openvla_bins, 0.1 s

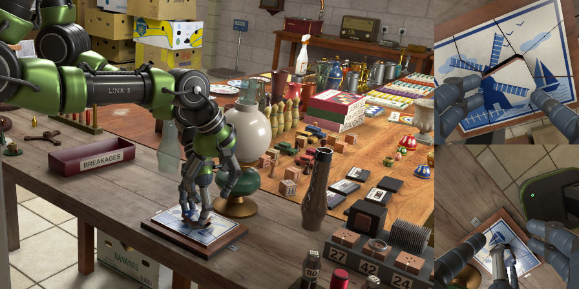R -14 101 966, -9 94 34, -94 4 -35, 45, tips 0 -32 145, 12 30 146, -12 30 147. L -54 166 1122, -9 93 35, 48 35 -81, 52, tips 0 35 145, 12 -36 147, -12 -32 146. Base. Camera 1380, 9 -93 -34

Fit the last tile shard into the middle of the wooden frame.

128 128 128 128 128 128 92 128 128 128 128 128 128 128 128 128 128 131 129 129 129 126 75 128 128 128 128 128 128 128 128 128 128 128 128
